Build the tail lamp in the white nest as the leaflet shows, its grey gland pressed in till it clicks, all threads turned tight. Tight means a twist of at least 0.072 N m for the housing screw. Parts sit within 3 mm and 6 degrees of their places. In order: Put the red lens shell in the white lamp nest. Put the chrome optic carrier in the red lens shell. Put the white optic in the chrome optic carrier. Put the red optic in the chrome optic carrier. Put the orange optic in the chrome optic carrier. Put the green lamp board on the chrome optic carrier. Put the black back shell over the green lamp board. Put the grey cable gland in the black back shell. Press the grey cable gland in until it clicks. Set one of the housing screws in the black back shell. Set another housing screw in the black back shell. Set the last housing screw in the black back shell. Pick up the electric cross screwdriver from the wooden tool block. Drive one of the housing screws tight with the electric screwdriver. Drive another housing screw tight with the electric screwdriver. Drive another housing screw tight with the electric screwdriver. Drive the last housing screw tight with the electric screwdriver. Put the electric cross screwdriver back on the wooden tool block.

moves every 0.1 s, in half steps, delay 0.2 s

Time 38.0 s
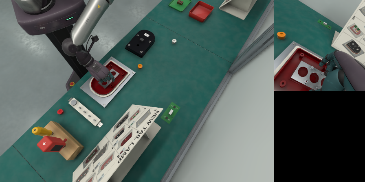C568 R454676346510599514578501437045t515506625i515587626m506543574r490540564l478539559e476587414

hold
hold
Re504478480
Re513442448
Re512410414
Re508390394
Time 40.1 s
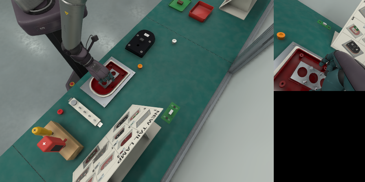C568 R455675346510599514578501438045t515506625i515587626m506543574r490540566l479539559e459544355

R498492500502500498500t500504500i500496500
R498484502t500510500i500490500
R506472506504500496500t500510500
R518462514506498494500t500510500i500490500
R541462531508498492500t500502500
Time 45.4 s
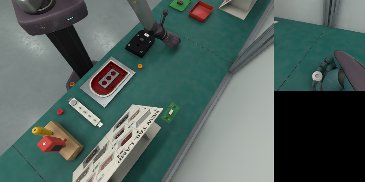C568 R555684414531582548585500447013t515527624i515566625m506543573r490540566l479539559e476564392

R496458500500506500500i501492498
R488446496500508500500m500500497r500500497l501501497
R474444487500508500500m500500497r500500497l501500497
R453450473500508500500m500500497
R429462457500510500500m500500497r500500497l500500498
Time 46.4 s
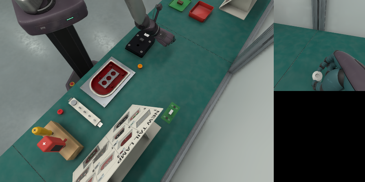C568 R542672405535582545580500439012t515528624i515566625m507544566r490540559l479540553e472548390

R366500419500510500500
R366500417500510500500
R366498419500510500500t500507498m500500499r499501499l500501499e481498432
R366498419500508500500e481504432
R366498419502508500500e479508430
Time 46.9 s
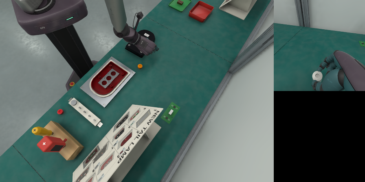C568 R514672387538582542575499433013t515528624i515566625m507545563r490541557l479541551e468544375

R366500419502510500500
R364500419502510500500
R364500419500510500500
R366500419500510500500e470530415
R370502419500510500500e468536417
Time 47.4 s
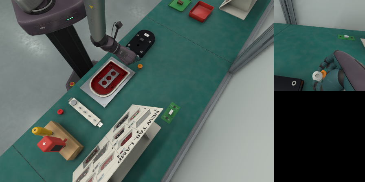C568 R492672372541582540571500429013t515528624i515566625m507545562r490542556l478542551e464545364

R375504425500510500500e464540417
R391510436500508500500e467546427
R413516450500508500500
R441518467
R466518481500504500500
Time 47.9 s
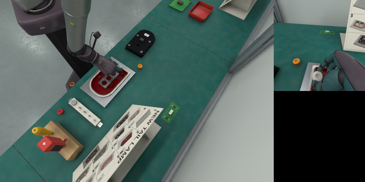C568 R466673356543582537566499425013t515528624i515566625m507545562r490542556l478542551e457554346

R482512490
hold
hold
hold
hold
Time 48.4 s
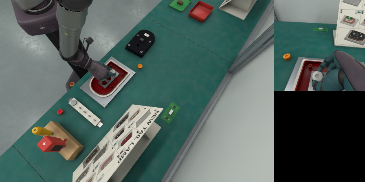C568 R460675352544582536564500423013t515528624i515566625m507545562r490542556l478542551e456558342

R498500502
R498502502502500498500
R498504504
R496508504502500496500
R496514504
R496518502
R498518502
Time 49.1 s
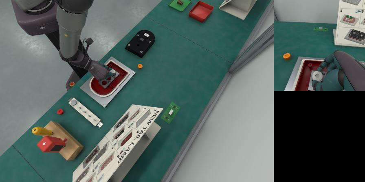C568 R460676353545581537564500423013t515528624i515566625m507545562r490542556l478542551e456560341

R498514500
hold
hold
hold
hold
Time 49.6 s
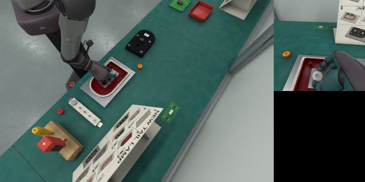C568 R460679353545581537564499423013t515528624i515566625m507545562r490542556l478542551e456563340

Rt500504499i501496499
Rt499500500i500500501
Rt500498500i500502500
Rt500496500i500504500
Rt500494500i500507499m500499503r500499502l500499501
Rt499493501i500507500m500499507r501497503l501497503
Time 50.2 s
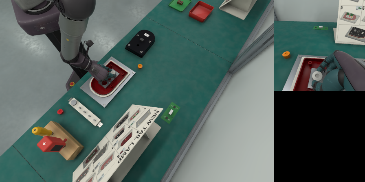C568 R460679353545581537564499423015t516526624i515567625m507545562r490542556l478542551e456563340

Rt499492501i500507500m500498507r500499506l500499504
Rt498493501m500499507l500499503
R498496502500502500500t498494500i500501500m500500505r500500504l500499506
R498490502t497495500i500498500m500501504r500500502
R494480498500506498500r500500502
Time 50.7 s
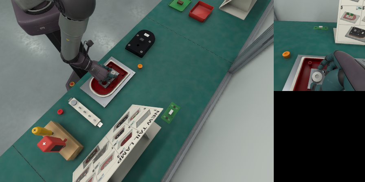C568 R460679353545581537564499423024t517520624i515576625m507543570r490540561l478540554e456563340

R486468492502508496500t500502500r500500502
R468462479502512496500t501504500r500500502
R449462463504516496500r500500502e467480471
R425470442504518494500e453494453
R403482426504520494500e439512439
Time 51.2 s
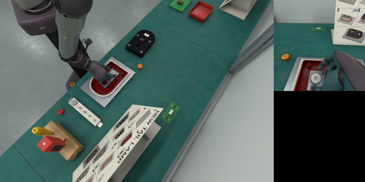C568 R459675352548580536561499421026t515518624i515574625m507544574r490540565l478539559e454560339

R388490414504520494500e423524428
R380496408504520494500e415528426
R376498405504520494500e411530430
R374500403504520494500e411528436
R374500403504520494500e407528442
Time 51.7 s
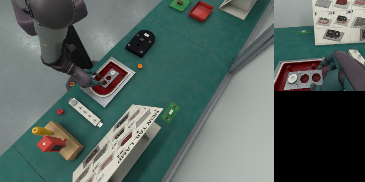C568 R440672336555578531549500413024t515519624i515574625m507544574r490540566l478539559e439562325

R376500403502518494500e405528448
R376500403502518494500e403522452
R376500403502520494500e403520458
R378502405502520494500e405524464
R382508410502520494500e407526468
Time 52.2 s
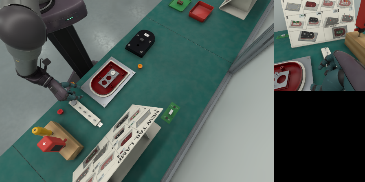C568 R417672316562574525538500407024t515519624i515574625m507544574r490540566l478539559e421567315

R396516422502520494500e415530474
R413524434502518494500e428536481
R437530455500514496500e444538487
R461530471500510498500
R478524486
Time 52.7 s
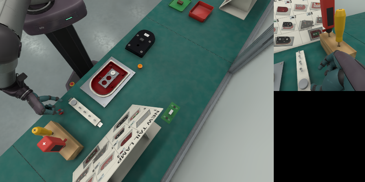C568 R398674301567571519527500404024t515519624i515574625m507544574r490540566l478539559e407571310

R492514494500504500500
R496506500
hold
hold
hold
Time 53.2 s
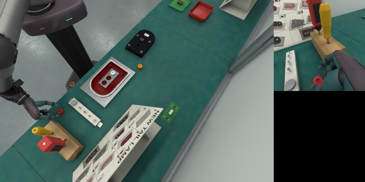C568 R393678297569571516522500403024t515519624i515574625m507544574r490540566l478539559e403575309

hold
hold
hold
R502498502
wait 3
R500504502
R502512502
R502522502
R502528502
R500528502
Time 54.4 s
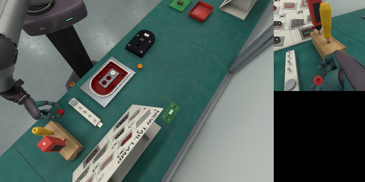C568 R394679297569571516522500403024t515519624i515574625m507544574r490540566l478539559e402576309

R500522502
R500514502
R500508502
hold
hold
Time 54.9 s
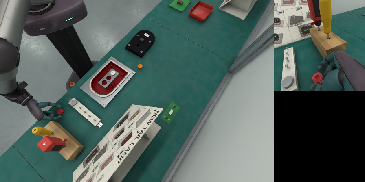C568 R394683297569571516522500403024t515519624i515574625m507544574r490540566l478539559e401580309

hold
R498498502t500506500i500495500
R496498502t500501500i500499500
Rt500506499i500495499m500500499r500500499l501501499
Rt500504500i500496500m500500501r500501500l501500500
Ri500497500r500500501
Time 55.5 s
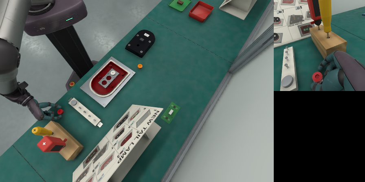C568 R394684297569571516522500402020t515522624i515571625m507544574r490540566l478539559e401580309

R500496504t500503500i500498501r500500501l500500501
R502488504500498498500t500504500i500497500
R508476508500494498500t500504500
R522460518500488500500t499500500i500499500
R539446531498482500500t500504499i500495499m500500499r500500499l500500499
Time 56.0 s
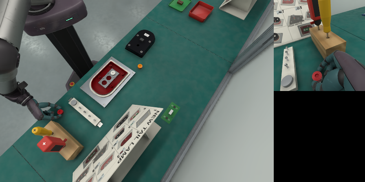C568 R393683297569570516523500403014t515527624i515568625m507544575r490540567l479539560e401579309

R565438549498476500500t501508498i501491498m500500497r500500497l500500497
R587438566500472500500i501492498l501500497e580446522
R604446578500470500500t501509498i501491498m500500497r500500497e589448528
R614456586500468500500i501492498m500500497r500500497l501501497e595454534
R620466590500468498500m500500497r500500497e599464540
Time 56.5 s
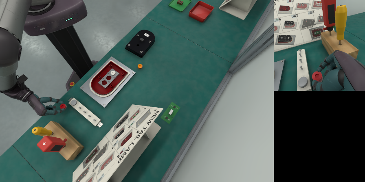C568 R401674304567571523533500406012t515528624i515566625m507544572r490540564l479539557e409572311

R622474593500468498500m500500497r500500497
R624480595502468498500m500500497r500500497l500500498
R622486595502468500500
R624490597500468500500m500500497r500501497l500500498e593468562
R622496595500468500500e591472566
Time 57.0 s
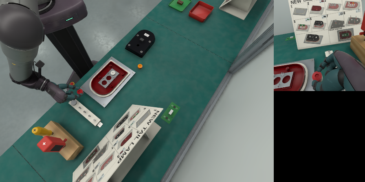C568 R424667321561571536552499415012t515528624i515566625m507544568r490540560l479540554e428564318

R616504590500468500500m500500497l500501498e585482566
R604516582500468500500e575490560
R583532566500470500500m500501498r499501499e559512545
R561542547500474500500
R535544529500480500500
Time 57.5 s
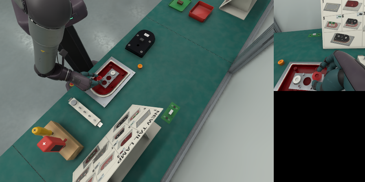C568 R449668340550571550570500429012t515528624i515566625m507544564r490541557l478541551e447559332

R518538514500486500500r500501499l500501500
R506524506
hold
hold
hold
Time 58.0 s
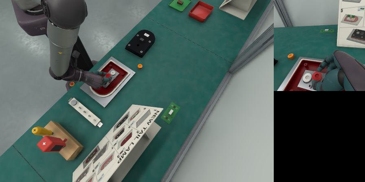C568 R455675345544571555578500437013t515528624i515566625m507545563r490542556l478542551e450564334

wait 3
R496500500
hold
hold
R496498500
hold
hold
R498498500500500498500
R496500500
R496504500500500496500
R494508502
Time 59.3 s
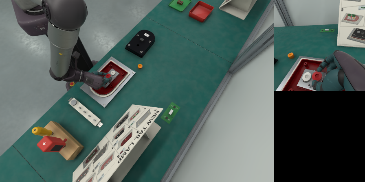C568 R454675345544571555578500438013t515528624i515566625m507545563r490542556l478542551e450565333

R496512502502500496500
R496516502
R496516500
R498514500
R498508500
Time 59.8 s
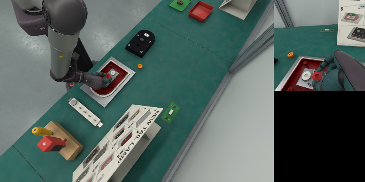C568 R454677345545569556578499438013t515528624i515566625m507545563r490542556l478542551e449568332

hold
hold
hold
Rt500504499i500496499
Rt499500500i500499500
Rt500498500i500502500
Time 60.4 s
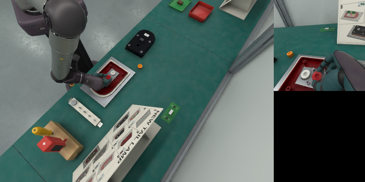C568 R454679345546569556578499438013t515528624i515566625m507545563r490542556l478542551e448569331

Rt500496500i500504500
Rt500493500i500507500m500499503r500499502l500499501
Rt500493500m500499506r500497503l501498505
Rt500496500i500503500r500498506l500499503
Rm499500506r500499504l501499506
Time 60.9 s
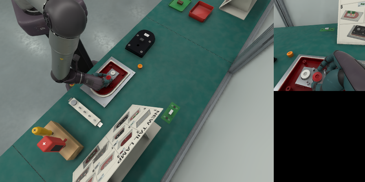C568 R454679345546569556578499438021t515522624i515572625m507544564r490542557l478541551e448569331

R498494502498496500500m499500506r500500503l500499504
R498488502498492500500r500500502
R504476502496484502500r500500502l500499502
R514462504496474504500r500500502
R534458513494462504500m500500501r500500502l501500501e539444553
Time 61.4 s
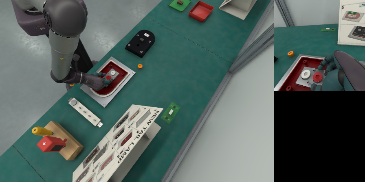C568 R454678345544570557580499440024t515520624i515574625m506543573r490540563l478539558e449568332

R561460525492454504500r500500502e554442575
R589472538490450504500
R613482550488448504500
R625490557488446504500
R631494561488446504500
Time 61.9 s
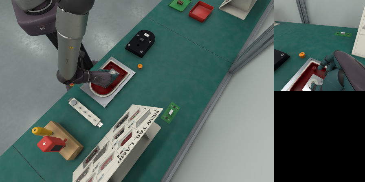C568 R463672349527573562592499462024t515520624i515574625m506543574r490540565l479539559e456560342

R633496561488446504500e548480599
R633498561488448502500e544490595
R623506557488448500500e540506585
R605518550488450500500
R577528538490458500500
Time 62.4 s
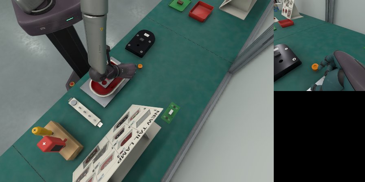C568 R488671360502579562600499497024t515520624i515574625m506543574r490540566l479539559e466554360

R548532525492468500500
R524526512494480498500
hold
hold
hold
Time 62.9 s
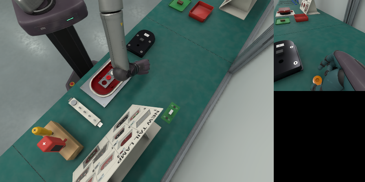C568 R500677366488582556598500521024t515520624i515574625m506543574r490540566l479539559e471559369

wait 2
R498506500
R498514500
R498524500502500500500
R498528500
R498528502
